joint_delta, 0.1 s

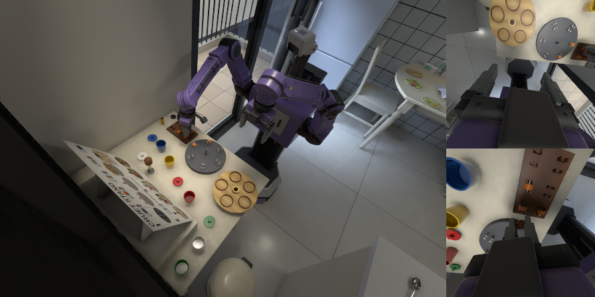R joints 155 10 10 91 7 -79 96, 528 -238 82, 0 -1 -100, -88 -47 1, 19. L joints 157 -1 35 53 38 -136 80, 482 82 323, 0 0 -100, 0 -100 0, 94. Torso joints 514. Base. Camera 1000 298 885, -52 -33 -79, -67 73 14

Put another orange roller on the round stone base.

R374461609337493432357481 L500500500500501499500500 B500500500
